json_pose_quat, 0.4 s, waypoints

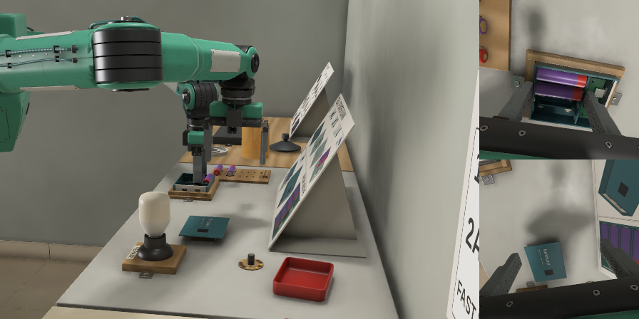R 594 -274 152, 0 0 -100, 92 -39 0, 110. L 570 -24 45, 0 1 -100, -38 -92 -1, 72. Camera 265 -1423 460, 27 93 -25, 96 -28 2
{"right": {"position": [0.594, -0.274, 0.152], "rotation": [0.000, 0.833, 0.553, -0.001], "gripper": 0.110}, "left": {"position": [0.570, -0.024, 0.045], "rotation": [0.005, -0.981, 0.196, 0.002], "gripper": 0.072}}

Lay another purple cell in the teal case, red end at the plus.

{"right": {"rotation": [0.001, 0.833, 0.553, -0.001]}, "left": {"position": [0.572, -0.022, 0.058], "rotation": [0.005, -0.986, 0.166, 0.002]}}
